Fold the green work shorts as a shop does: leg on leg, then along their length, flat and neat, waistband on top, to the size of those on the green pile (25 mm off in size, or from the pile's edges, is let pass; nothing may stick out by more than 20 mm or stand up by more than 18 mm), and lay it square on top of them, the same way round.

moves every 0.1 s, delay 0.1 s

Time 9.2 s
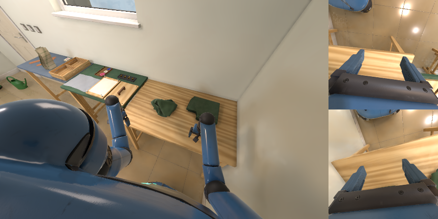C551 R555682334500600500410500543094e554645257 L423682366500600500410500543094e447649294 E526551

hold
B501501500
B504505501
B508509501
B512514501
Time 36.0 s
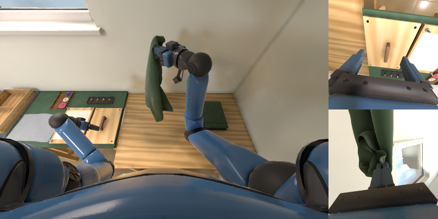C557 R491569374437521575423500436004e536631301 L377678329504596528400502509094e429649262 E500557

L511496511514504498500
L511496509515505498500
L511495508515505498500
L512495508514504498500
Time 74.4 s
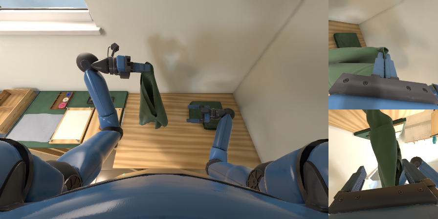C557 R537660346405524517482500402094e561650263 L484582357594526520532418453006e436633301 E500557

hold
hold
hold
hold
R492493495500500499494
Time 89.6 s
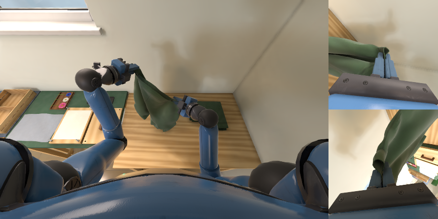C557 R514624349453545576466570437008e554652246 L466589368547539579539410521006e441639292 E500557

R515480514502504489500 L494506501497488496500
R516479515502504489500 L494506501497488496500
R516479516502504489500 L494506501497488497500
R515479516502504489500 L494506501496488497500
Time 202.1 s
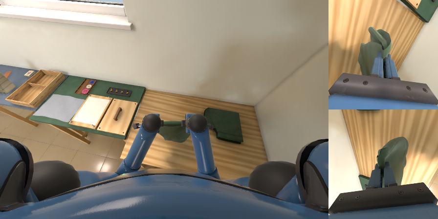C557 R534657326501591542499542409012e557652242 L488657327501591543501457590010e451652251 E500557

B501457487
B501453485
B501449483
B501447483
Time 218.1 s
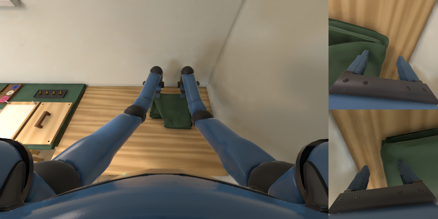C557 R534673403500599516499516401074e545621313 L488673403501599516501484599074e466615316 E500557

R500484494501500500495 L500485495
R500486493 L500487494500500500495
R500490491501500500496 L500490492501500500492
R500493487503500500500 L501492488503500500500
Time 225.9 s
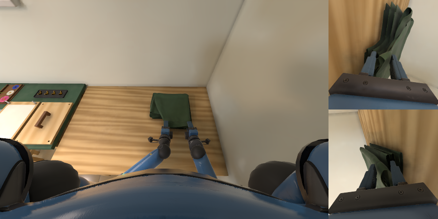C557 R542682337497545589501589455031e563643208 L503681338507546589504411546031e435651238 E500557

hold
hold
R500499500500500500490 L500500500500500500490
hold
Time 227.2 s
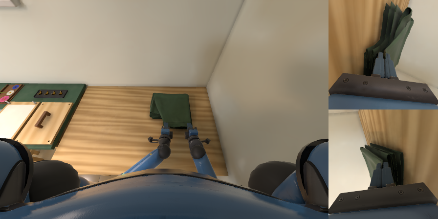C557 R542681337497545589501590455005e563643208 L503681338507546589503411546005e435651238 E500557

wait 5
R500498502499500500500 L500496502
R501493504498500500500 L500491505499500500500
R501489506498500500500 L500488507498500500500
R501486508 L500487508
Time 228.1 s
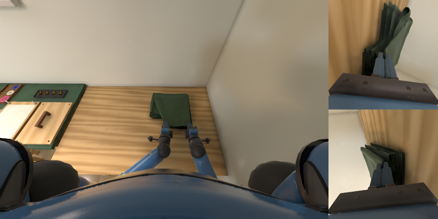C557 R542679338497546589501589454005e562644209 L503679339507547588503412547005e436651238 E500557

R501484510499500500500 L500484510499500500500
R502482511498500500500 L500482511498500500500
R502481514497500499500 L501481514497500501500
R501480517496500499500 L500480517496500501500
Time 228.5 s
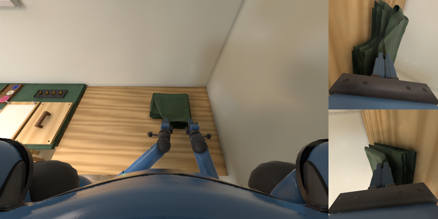C557 R543672342497549587501587451005e560646214 L503672343508549587504413549005e440652241 E500557

R501478521495500500500 L500478521495500500500
R502475524495500500500 L500475525495500500500
R502473527495500500500 L501474527495499501500
R502473528495500500500 L501473528495499501500
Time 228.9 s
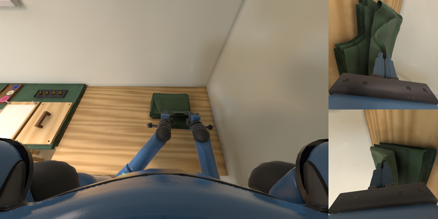C557 R543663351497554584502584446005e557649224 L503663352508555583504416555005e446652246 E500557

R502473528495500500500 L500473528495500501500
R502472528494500500500 L500473528495500500500
R502472528494500499500 L500473528494500500500
R501472527495501499500 L500472528494500501500
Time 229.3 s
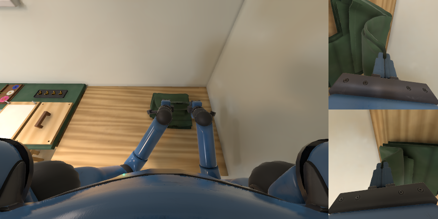C557 R544650365497561579502579439005e553652252 L504650366507562578505421562005e459649264 E500557

R501471528494501500500 L500471528494500501500
R501470528494500500500 L500470528495499501500
R502471528494500500500 L500471528494499501500
R501473527494500500500 L500474527494500501500
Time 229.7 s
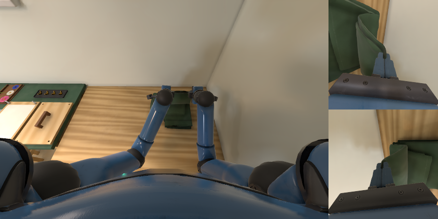C557 R544639376498567574502574433005e551649270 L504639377506568573505426567005e465644278 E500557

R501477525495500499500 L500478525494500500500
R501483523495500499500 L500483523495500500500
R501488521496500500500 L500487521496500501500
R501491519497500500500 L500491519497500501500
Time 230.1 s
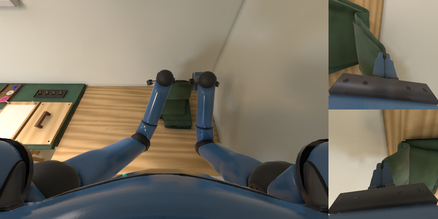C557 R544629387498573568502568427005e550641289 L504629388506574567506433574005e471634293 E500557

R501493519498500500500 L500494519498500500500
R501494518498501500500 L500495519498500500500
R501495517498501500500 L500495517498500500500
R501496515498500500500 L500496515498499500500
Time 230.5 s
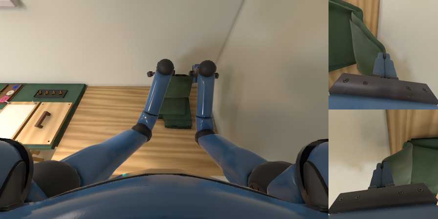C557 R545626396498576565502565424005e550635299 L504626397506577564506436576005e473628301 E500557

R501496512498500500500 L500498512498499500500
R501497509498500499500 L500498509498500501500
R501498504
hold
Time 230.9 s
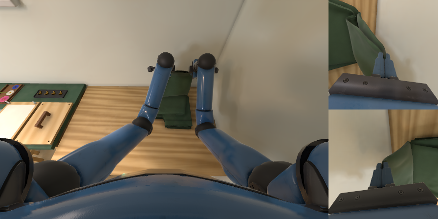C557 R545624401498578562502562422005e550630304 L504624403505579561506438579005e474623306 E500557

R500500499 L499500499
hold
hold
hold
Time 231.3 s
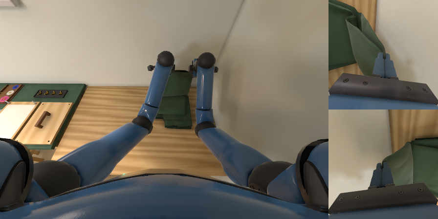C557 R545624402498578562503562422005e550630305 L504624403505579561506439579005e474622307 E500557

hold
hold
hold
hold
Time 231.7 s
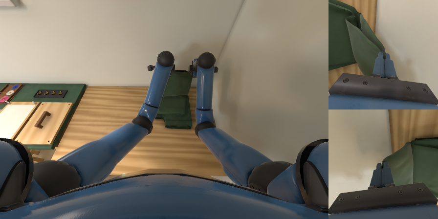C557 R545624402498578562503562422005e550630305 L504624403505579561506439579005e474622307 E500557

hold
hold
hold
hold
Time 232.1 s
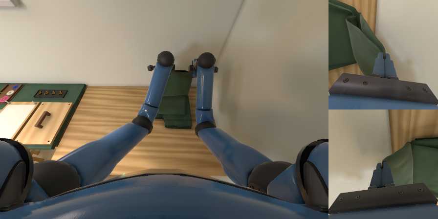C557 R545624402498578562503562422005e550630305 L504624403505579561506439579005e474622307 E500557

hold
R501493502 L500495502
R501487506 L500488505
R501483508501500500500 L500483508501500500500
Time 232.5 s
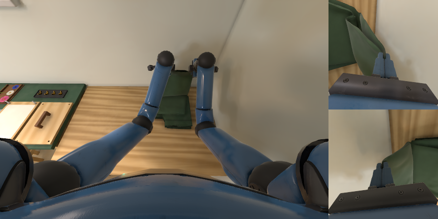C557 R545622403498578562503562422005e550628307 L504622404505579561507438579005e474620309 E500557

R501482509 L500483510
R501484510 L500485511
R500488511501500500500 L499489511501500500500
R500494512 L499495512
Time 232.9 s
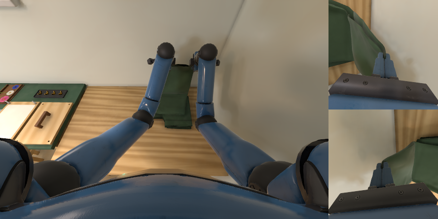C557 R545616407498578563503563422005e550624311 L505616408505578562507438578005e475616312 E500557

R501499513502501500500 L500499513502499500500
R501502515 L500502514
R501503515502500500500 L500504514502500500500
R501504514502500500500 L500504514502500500500
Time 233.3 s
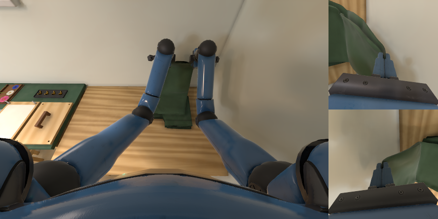C557 R545615413498577564502564423005e550621314 L505615414505577563506437577005e475612315 E500557

R501505512502500500500 L500506513502500500500
R501507511502500500500 L500508511502500500500
R501510510502500500500 L500510509
R501513509 L500513508502499500500
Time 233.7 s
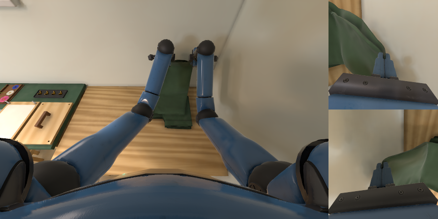C557 R545618419498575566502566425005e550620315 L505618420506576565506435575005e475610316 E500557

R501516508502500500500 L500516508
R501517507 L500518508502500500500
R500517506502501500500 L499518507
R500515505 L499516505
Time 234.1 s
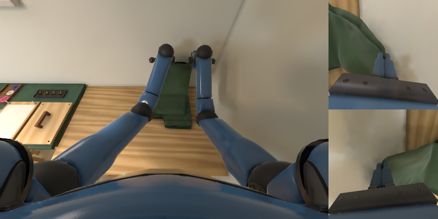C557 R545625423497574567502567426005e550621314 L505625424506574567506433574005e474611316 E500557

R500511503 L499512503501500500500
R501506501501500499500 L500506501
R501502500
L500501499
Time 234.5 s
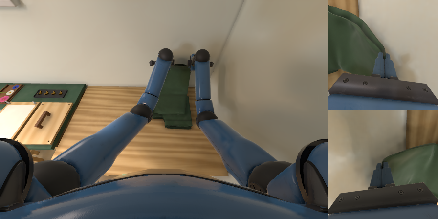C557 R545629424498573568502568427005e550622313 L505629426506574567506432574005e474612316 E500557

hold
hold
hold
hold
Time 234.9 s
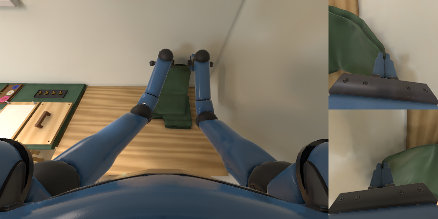C557 R545629424498573568502568427005e550622313 L505629426506574567506432573005e474612316 E500557

hold
R500500498 L499499498
R500501491 L499501491501500500500
R500503484501500500500 L499503484
R500505477 L499505477
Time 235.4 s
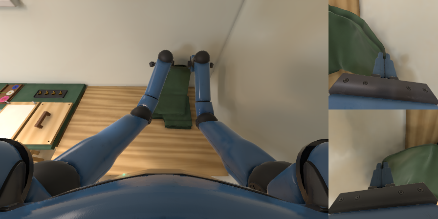C557 R545630422498573569502569427005e550623312 L505630423506573568506432573005e473614314 E500557

R500505473501500500500 L499505473501499500500
R499507471 L499507472
R499508472501500500500 L499508472501500501500
R500509473501500500500 L499509474
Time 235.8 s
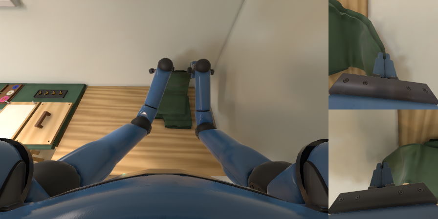C557 R545632411498572570502570428005e550631303 L505633412506572569505431572005e472623307 E500557

R500510474501500500500 L499510475502500500500
R499511474502500500500 L499511475
R499513474503500500500 L499512474502500500500
R500514475 L499513475503500500500
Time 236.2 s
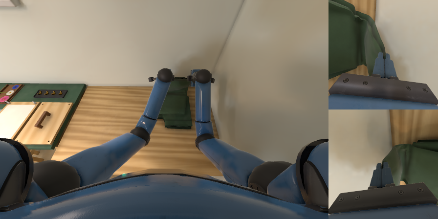C557 R545638398498569572502572431005e551641289 L504638399506570571506429570005e469634294 E500557

R500514476502500500500 L499514476503500500500
R499515477503500500500 L499515477503500500500
R499516478504500500500 L499516478503500500500
R500517479504500500500 L500517480504500500500
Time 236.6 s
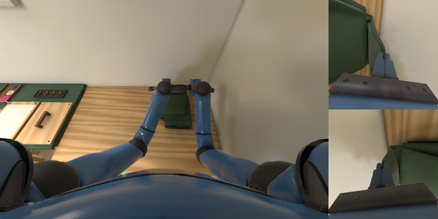C557 R544645388497566575502575434005e551647276 L504645389507567574505426567005e466641283 E500557

R500519479504500500500 L500518480504500500500
R500520479504500500500 L499520479504499500500
R499520479504501500500 L499520478504500500500
R499520478504501500500 L499520478504500500500
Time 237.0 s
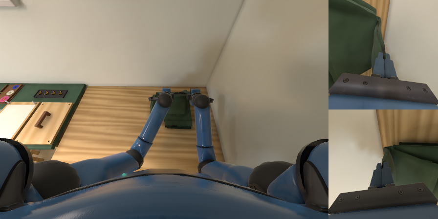C557 R544652380497562578502578438005e552650264 L504652381506563578505422563005e463646274 E500557

R499521477505500500500 L499521477505500499500
R500523476505500500500 L500522476505500499500
R500523476505500500500 L500522476505500500500
R500521477505500500500 L499521477505500500500
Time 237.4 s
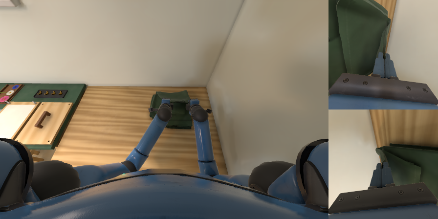C557 R544663369498556583502583444005e554652244 L504663370507557582504418557005e455650259 E500557

R500519479505500500500 L499519479505500500500
R499517481504500500500 L499517481504500500500
R499515482503500500500 L500516482
R500514483502500500500 L500514483502500499500
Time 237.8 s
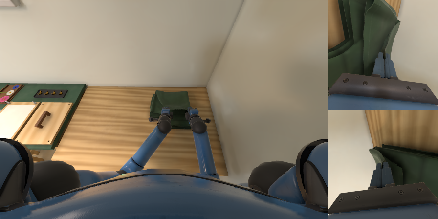C557 R544671360498551586502586449005e555651231 L503671361507552585504415552005e449652250 E500557

R500513483502500500500 L500513484503500499500
R500512484502500500500 L499512485503500500500
R500511486503500500500 L499510486502500500500
R499509489503500500500 L499508489502500500500
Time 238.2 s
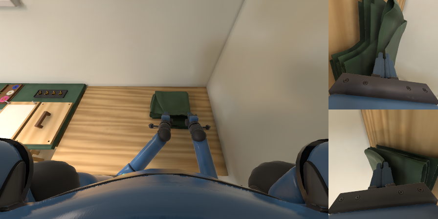C557 R544677354498548588501588452005e557649223 L503676354507549587503413549005e445652245 E500557

R499506491502500500500 L500506492503500500500
R500503495 L500504495
hold
hold
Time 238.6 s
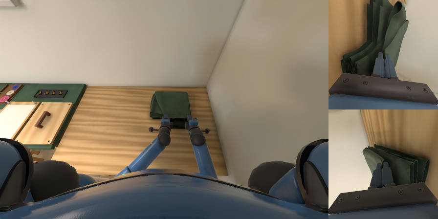C557 R543679351497547588501588453005e558648220 L503678352507547588503412547005e443652243 E500557

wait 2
R500500498 L500500498
R500501496 L500501496
R500502494 L500502494
R500503493 L500503493
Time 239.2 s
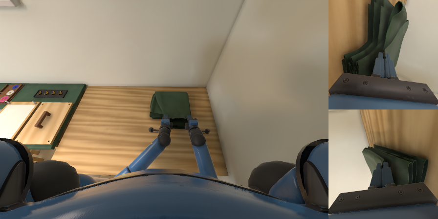C557 R543679350498547588501588453005e558648220 L503679351507547588503412547005e443652243 E500557

R500503493 L499503493
R500503493 L499503493
R500502494 L500502494
R500501495 L500501495
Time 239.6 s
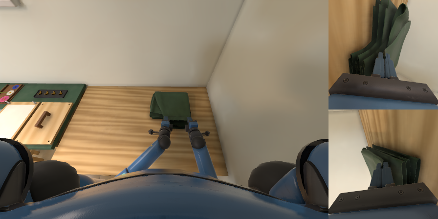C557 R543680347497547588501588453005e558647217 L503680348507547588503412547005e441652241 E500557

hold
hold
L500500500
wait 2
R500498501 L500497501
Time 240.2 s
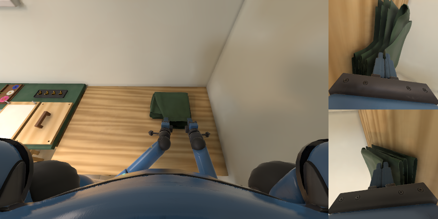C557 R543681346498547588501588453005e559647216 L503680347507547588503412547005e440652241 E500557

R500496502500500500515 L500495502500500500515
R500496502
hold
hold
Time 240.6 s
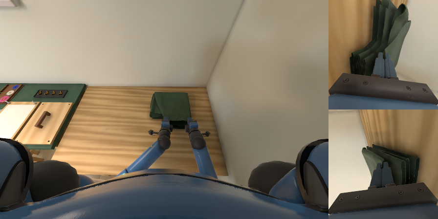C557 R543680347497547588501588453010e559647216 L503679348507547588503412547019e441652241 E500557

hold
L500500500
R501500499500500500503 L500500499500500500503
R501499497 L500498498
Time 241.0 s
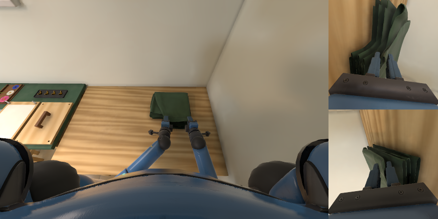C557 R543679347497546589501589454022e559647217 L503679348507547588504412547023e441652241 E500557

R501498494500500500503 L499497495499500500503
R500496493 L499495493
R500495492499500500503 L500494493
R500493493 L500493493
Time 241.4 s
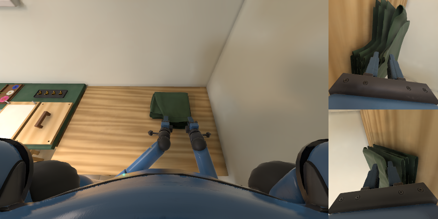C557 R543678344497547588501588453028e559646214 L503677345507547588504412547026e439651240 E500557

R500493493 L499494493500500500505
R500494493 L499494493
R500495492500500500504 L500494492
R500494492 L499495492
